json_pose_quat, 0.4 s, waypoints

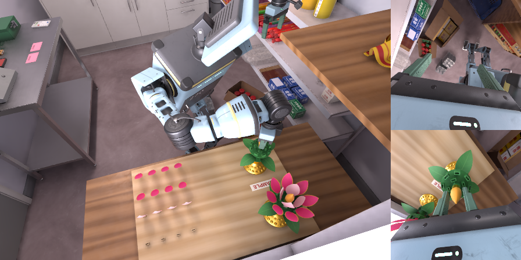R 543 -78 197, -1 -1 -100, -50 87 0, 33. L 213 362 341, 0 0 -100, 0 -100 0, 110. Base. Camera 737 -523 890, -49 34 -81, 65 76 -7
{"right": {"position": [0.543, -0.078, 0.197], "rotation": [0.005, 0.258, -0.966, 0.002], "gripper": 0.033}, "left": {"position": [0.213, 0.362, 0.341], "rotation": [0.000, 1.000, 0.000, 0.000], "gripper": 0.110}, "base": [0.000, 0.000, 0.000]}

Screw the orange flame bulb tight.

{"right": {"position": [0.543, -0.077, 0.197], "rotation": [-0.003, 0.297, -0.955, 0.000], "gripper": 0.021}}
